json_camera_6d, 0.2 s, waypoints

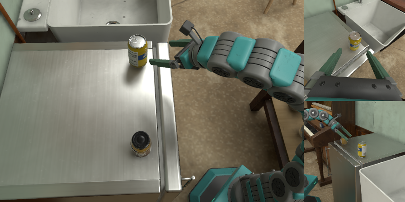R 34 -143 753, -59 -18 79, 66 -66 35, 80. Camera 1610, 2 -45 -89
{"arm": {"position": [0.034, -0.143, 0.753], "rotation": [-0.464, -0.728, -0.505, 0.664, -0.663, 0.345], "gripper": 0.080}}

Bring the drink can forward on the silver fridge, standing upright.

{"done": true}
